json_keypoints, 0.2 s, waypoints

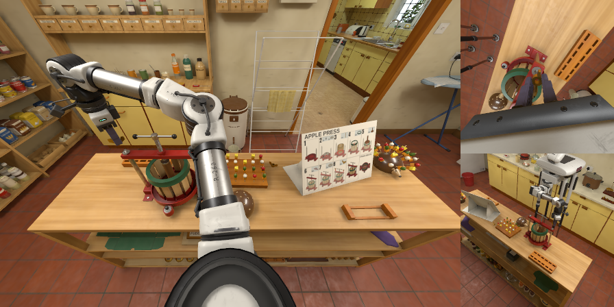R 677 402 324, 0 0 -100, 74 67 0, 19. Base. Head 0 44. Camera 252 0 667, 72 0 -69, 0 -100 0
{"arm": {"points": [676.9, 401.9, 444.2, 662.8, 389.1, 324.2, 691.5, 415.0, 324.2]}, "base": [0.0, 0.0, 0.000], "head": [0.000, 0.768]}

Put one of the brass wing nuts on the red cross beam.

{"arm": {"points": [687.6, 389.0, 428.4, 679.5, 383.5, 308.4, 695.8, 395.0, 308.4]}, "base": [-0.3, -0.1, 0.000]}
